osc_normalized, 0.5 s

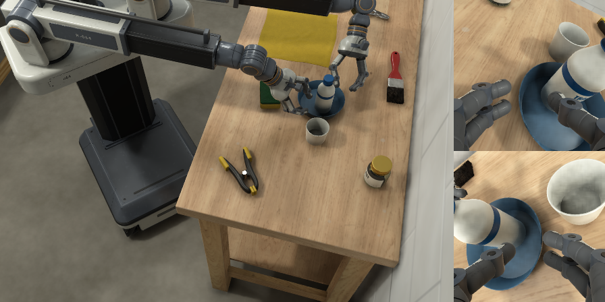R 576 431 957, 31 56 -77, 47 -79 -39, 28, tips 0 -23 145, 12 22 147, -12 22 147. L 579 582 950, 57 -56 -60, -52 -81 26, 37, tips 0 27 146, 12 -27 147, -12 -26 147. Camera 1252 -171 2086, -48 24 -84, 49 87 -3

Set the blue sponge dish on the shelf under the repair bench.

[0.033, 0.056, -0.229, 0.000, 0.000, 0.000, 0.55, 0.000, 0.000, 0.000, 0.000, 0.000, 0.000, 0.000, 0.000, 0.000, 0.054, -0.053, -0.206, 0.000, 0.000, 0.000, 0.55, 0.000, -0.033, -0.011, 0.000, 0.027, -0.008, 0.000, 0.023, -0.004]
